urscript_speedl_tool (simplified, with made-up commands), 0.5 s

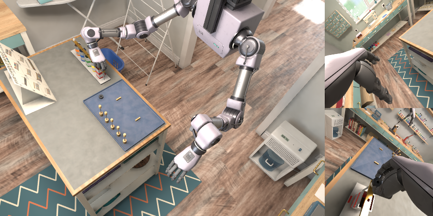R -285 1156 1103, 0 100 0, 57 0 -82, 24, tips 15 28 124, 22 67 125, 5 66 125, -11 40 63, -27 38 57. L 165 1000 393, 0 100 0, 81 0 59, 96, tips 15 12 123, 26 -105 124, 5 -106 125, -16 -106 122, -40 -102 103. Base. Camera 1292, 7 82 57, 100 -9 0

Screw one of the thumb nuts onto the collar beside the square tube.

right: speedl(in_tool([0.002, 0.002, 0.000, 0.00, 0.01, 1.75]), a=5)
right: rq_move(234)
right: set_thumb([0.000, 0.008, -0.002])
right: set_index([0.000, -0.006, -0.001])
right: set_middle([0.000, -0.006, -0.001])
right: set_ring([0.000, 0.002, -0.008])
right: set_little([0.000, 0.001, -0.005])
left: speedl(in_tool([0.000, 0.000, 0.000, 0.00, 0.00, 0.00]), a=5)
left: rq_move(0)
left: set_thumb([0.000, 0.000, 0.000])
left: set_index([0.000, 0.000, 0.000])
left: set_middle([0.000, 0.000, 0.000])
left: set_ring([0.000, 0.000, 0.000])
left: set_little([0.000, 0.000, 0.000])
set_base([0.000, 0.000, 0.000])
